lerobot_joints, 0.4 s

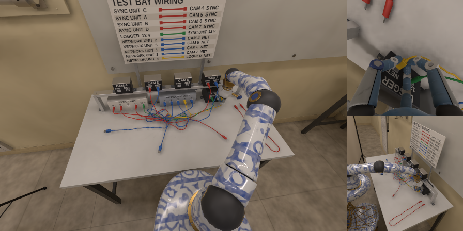R joints 44 64 41 61 -46 53 -105, 670 -284 848, 24 -12 -96, -20 96 -17, 9, tips 0 -16 147, 9 8 145, -5 9 144. Torso joints 505. Base. Head -8 50. Camera 17 140 1525, 64 -9 -77, -14 -99 0
{"j1.pos": 43.7, "j2.pos": 64.1, "j3.pos": 40.8, "j4.pos": 60.6, "j5.pos": -46.1, "j6.pos": 53.5, "j7.pos": -105.4, "grip.pos": 7, "thumb_x.pos": 0.0, "thumb_y.pos": -16.0, "thumb_z.pos": 147.3, "index_x.pos": 9.4, "index_y.pos": 7.8, "index_z.pos": 144.9, "middle_x.pos": -4.6, "middle_y.pos": 8.6, "middle_z.pos": 143.7, "t1.pos": 504.9, "forward.pos": 0.0, "left.pos": 0.0, "turn_left.pos": 0.0, "pan.pos": -8.0, "tilt.pos": 50.0}

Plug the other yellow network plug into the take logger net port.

{"j1.pos": 46.5, "j2.pos": 61.8, "j3.pos": 41.0, "j4.pos": 67.2, "j5.pos": -47.1, "j6.pos": 45.5, "j7.pos": -103.6, "grip.pos": 0, "thumb_x.pos": 0.0, "thumb_y.pos": 6.2, "thumb_z.pos": 135.8, "index_x.pos": -9.9, "index_y.pos": -5.7, "index_z.pos": 131.0, "middle_x.pos": 10.9, "middle_y.pos": -6.1, "middle_z.pos": 130.8, "t1.pos": 504.9, "forward.pos": 0.1, "left.pos": 0.0, "turn_left.pos": 0.0, "pan.pos": -8.0, "tilt.pos": 50.0}
